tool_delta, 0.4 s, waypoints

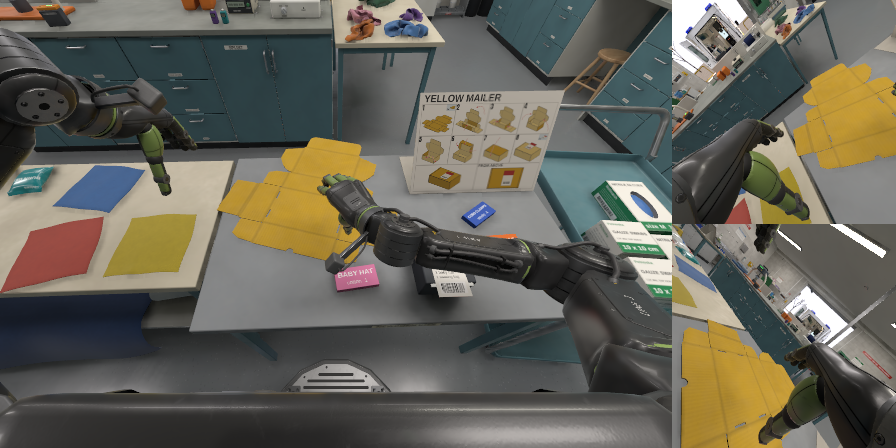R -1 454 371, -16 86 49, -51 -50 70, 96, tips 15 -12 123, 21 106 124, 4 106 125, -13 107 122, -28 104 102. L -287 310 356, 0 100 0, 0 0 -100, 96, tips 15 12 123, 21 -106 124, 4 -106 125, -13 -107 122, -28 -104 102. Base. Head 0 54. Camera 1430, 0 81 58, 100 0 0

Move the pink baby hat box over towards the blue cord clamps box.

R520407520545508536500t500500500r500500500 L500500500 B500500500
